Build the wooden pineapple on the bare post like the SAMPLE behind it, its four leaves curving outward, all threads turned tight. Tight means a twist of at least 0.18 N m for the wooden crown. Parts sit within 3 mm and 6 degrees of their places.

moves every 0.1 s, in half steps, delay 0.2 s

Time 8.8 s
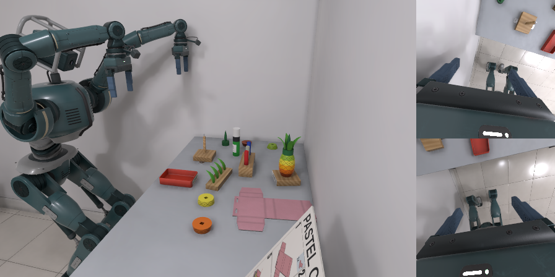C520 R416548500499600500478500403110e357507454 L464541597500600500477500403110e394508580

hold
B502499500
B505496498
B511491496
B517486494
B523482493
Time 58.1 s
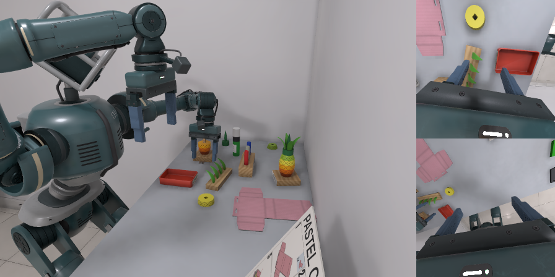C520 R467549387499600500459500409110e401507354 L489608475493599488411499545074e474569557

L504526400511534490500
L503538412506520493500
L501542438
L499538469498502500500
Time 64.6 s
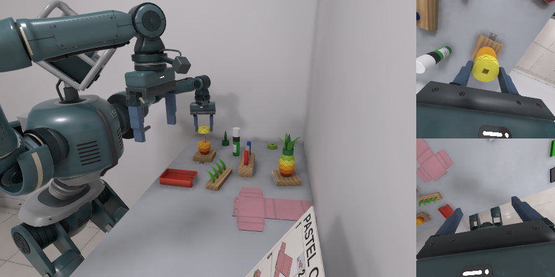C520 R467548387499600500459500409110e401507354 L489601539500600500401500510056e427563577

hold
L500508502
L498516501
L498524501500502502500
L500528500498502501500
L500530502
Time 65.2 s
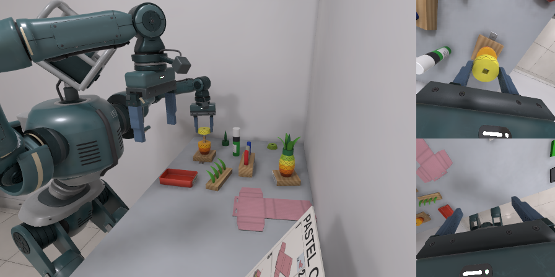C520 R467548387499600500459500409110e401507354 L489602539500600500401500510056e426563577

L500530502
L500532500
L500534500
L500530500
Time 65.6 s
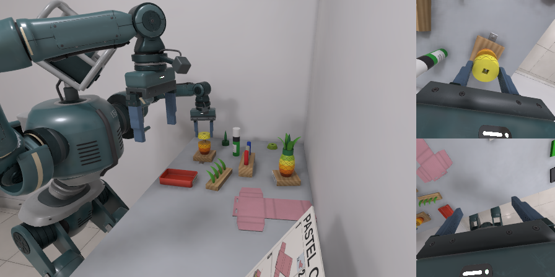C520 R467548387499600500459500409110e401507354 L489608539499600499401499511056e425562577

L500520500e500506500
L500510500
hold
hold
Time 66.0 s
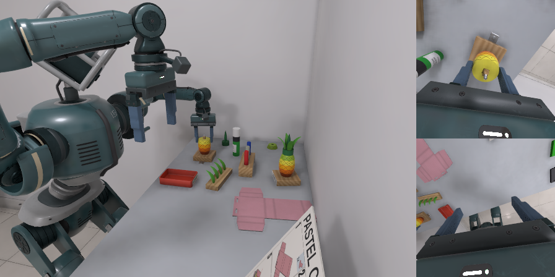C520 R467548387499600500459500409110e401507354 L489614539499600499401499511056e424562577

hold
hold
L500504500500500500513
hold
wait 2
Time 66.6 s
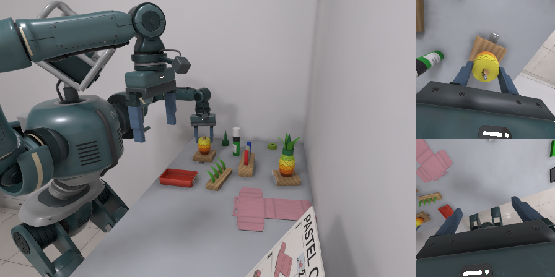C520 R467548387499600500459500409110e401507354 L489614539500600499401500511057e424563577

L500492500
L502482500
L507468506
L515456514
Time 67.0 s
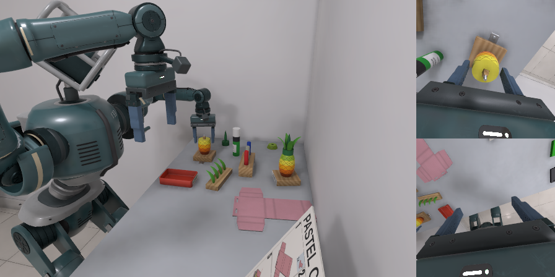C520 R467548387499600500459500409110e401507354 L489614539500600499401500511069e424563577

L534460529498494501500
L559476552496482501500
L574492566490464500500
L578502567484446498500
